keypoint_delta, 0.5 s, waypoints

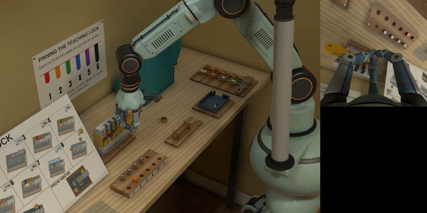R -95 959 1263, 0 100 0, -56 0 -83, 5, tips 0 -10 145, 10 6 146, -9 4 145. Base. Camera 1101, 0 57 82, 100 0 0

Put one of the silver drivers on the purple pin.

R419470523506501509493501491t500520488i473484478m526486479
